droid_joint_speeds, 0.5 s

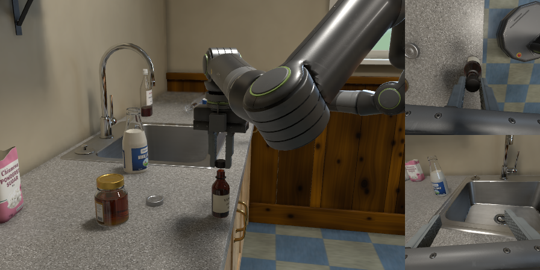R joints 31 -8 57 69 -49 -82, 660 64 129, 48 84 -25, 87 -50 0, 106. L joints -10 54 122 54 -99 154, 323 421 128, 0 0 -100, -77 -64 0, 22. Torso joints 916. Camera -294 897 401, 79 -55 -26, -57 -82 0

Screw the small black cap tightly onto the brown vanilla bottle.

[0.00, 0.00, 0.00, 0.00, 0.00, 0.00, 0.04, 0.00, -0.10, -0.04, -0.09, -0.02, -0.06, 1.00, 0.000]
